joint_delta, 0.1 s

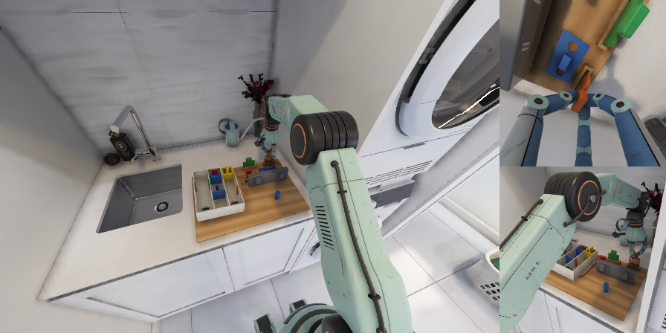R joints 9 41 60 -2 66 -6, 633 -109 94, 8 -7 -99, 100 -3 8, 6, tips 0 -16 146, 5 6 144, -7 7 143. Torso joints 274. Base. Head -18 43. Camera 51 184 609, 69 -22 -69, -31 -95 0

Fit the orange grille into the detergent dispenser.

R500493494500513500498t500522488i485484487m514486489 E500500
